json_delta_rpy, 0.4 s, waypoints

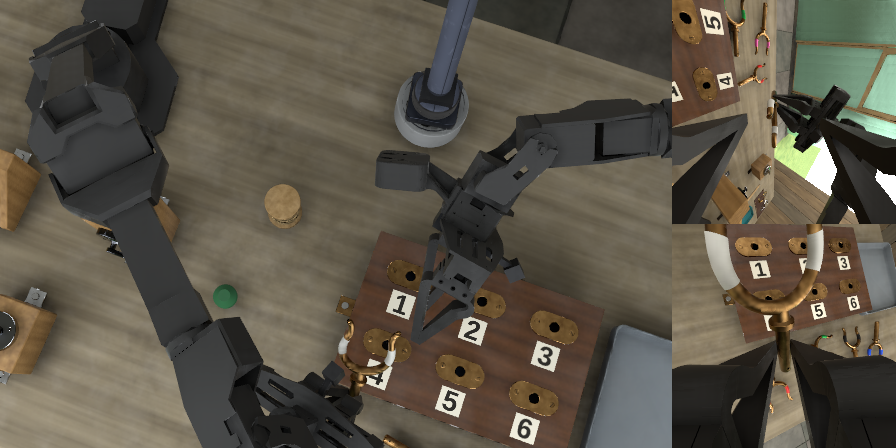R 416 -38 173, -26 41 -88, 33 89 32, 11. L 319 13 259, 77 -30 -56, 56 -8 82, 66. Camera 408 -60 961, -22 -4 -97, -20 98 1

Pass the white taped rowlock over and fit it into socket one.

{"right": {"position": {"x": 0.3, "y": 0.2, "z": 0.5}, "grip": 0.02}, "left": {"position": {"x": 3.7, "y": -6.5, "z": -3.2}, "rotation": {"roll": 0.3, "pitch": -1.1, "yaw": 0.4}}}
